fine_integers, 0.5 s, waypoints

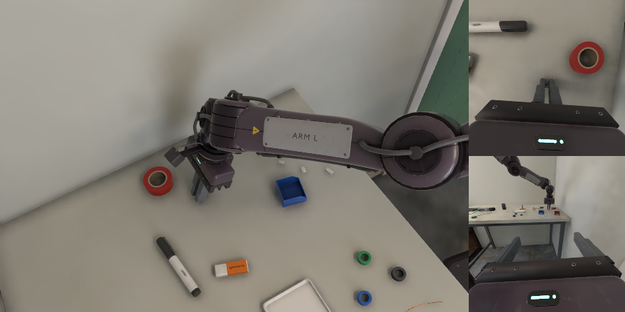R 452 -83 110, -7 100 -7, 99 8 10, 110. L 414 738 16, -8 36 -93, 98 21 0, 7. Camera -51 748 825, 54 -11 -83, -30 -95 -7
45178,-8343,11003,-11533,-13666,-11950,11000,41355,73790,1603,-17793,-21919,-3385,725

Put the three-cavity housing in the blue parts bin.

45150,-8341,11007,-11520,-13667,-11962,11000,40851,71133,5070,-20513,-19785,-4000,15
